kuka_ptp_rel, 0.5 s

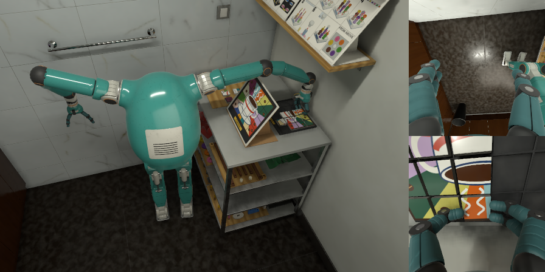R joints 52 103 -138 39 5 65 85, 61 -843 880, -7 0 -100, 99 13 -7, 40, tips 0 -30 130, 12 28 131, -12 28 131. L joints 40 117 -78 121 -88 36 -74, 223 520 812, 0 0 -100, 0 -100 0, 126, tips 0 75 145, 12 -74 147, -12 -74 147. Torso joints 468. Base. Camera -1231 -33 2109, 68 -11 -72, -15 -99 1

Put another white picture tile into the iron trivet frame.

R: PTP_REL {A1 -6.72, A2 0.69, A3 9.94, A4 0.24, A5 -3.90, A6 -0.13, A7 1.61}
R: GRIP(47.0)
R: SET_thumb({thumb_x 0.0, thumb_y -14.7, thumb_z 4.3})
R: SET_index({index_x 0.0, index_y 12.3, index_z 3.0})
R: SET_middle({middle_x 0.0, middle_y 12.3, middle_z 2.9})
L: PTP_REL {A1 -0.07, A2 -0.27, A3 0.02, A4 -0.16, A5 -0.13, A6 0.17, A7 0.12}
